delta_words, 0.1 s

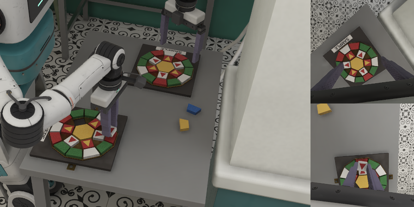R -55 985 956, 1 100 0, -39 0 -92, 30. L 155 948 1304, 0 100 0, 76 0 -65, 128. Base. Camera 1896, 5 68 73, 100 -8 0

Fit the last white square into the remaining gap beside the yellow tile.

R left 45 down 3 away 29 tipaway 1 cw 23 close 10 L right 0
